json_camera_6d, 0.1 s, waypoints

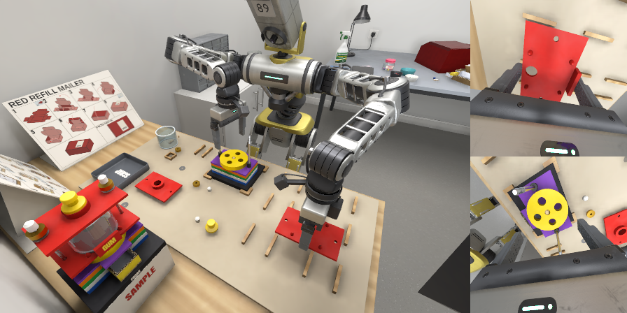R -16 -62 737, 3 78 62, -71 45 -54, 102. L 182 172 533, 3 79 61, 52 -54 67, 93. Base. Camera 1398, -3 -78 -62
{"right": {"position": [-0.016, -0.062, 0.737], "rotation": [0.705, 0.422, -0.570, -0.708, 0.455, -0.540], "gripper": 0.102}, "left": {"position": [0.182, 0.172, 0.533], "rotation": [-0.857, -0.295, 0.424, 0.515, -0.540, 0.666], "gripper": 0.093}, "base": [0.000, 0.000, 0.000]}

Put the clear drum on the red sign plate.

{"right": {"position": [-0.127, -0.106, 0.801], "rotation": [0.465, 0.541, -0.701, -0.885, 0.314, -0.344], "gripper": 0.102}, "left": {"position": [0.108, 0.036, 0.574], "rotation": [-0.857, -0.296, 0.423, 0.515, -0.545, 0.662], "gripper": 0.088}, "base": [0.000, 0.000, 0.000]}
